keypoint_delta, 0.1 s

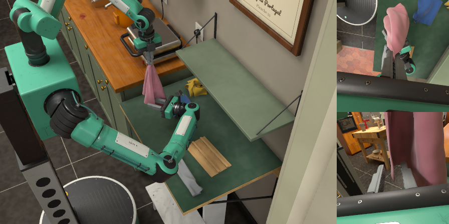R -144 1290 1293, -91 6 42, 42 1 91, 31. L -136 1061 1323, 2 100 -8, 89 2 45, 2. Base. Camera 1504, -4 72 69, 100 5 0

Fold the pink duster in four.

R500501500505500509497500490 L500500500496500498504500502
